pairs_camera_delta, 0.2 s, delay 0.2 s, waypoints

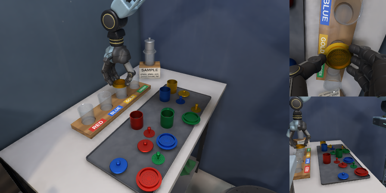R -119 -79 878, 0 82 57, -90 -25 37, 58, tips 0 -39 175, 30 34 177, 0 42 178, -30 34 177. Camera 530, -2 -83 -55

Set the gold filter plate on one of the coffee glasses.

position x=+0 y=+1 z=+1 grip=+1 thumb thumb_x=+0 thumb_y=-1 thumb_z=+0 index index_x=+0 index_y=+1 index_z=+0 middle middle_x=+0 middle_y=+1 middle_z=+0 ring ring_x=+0 ring_y=+1 ring_z=+0
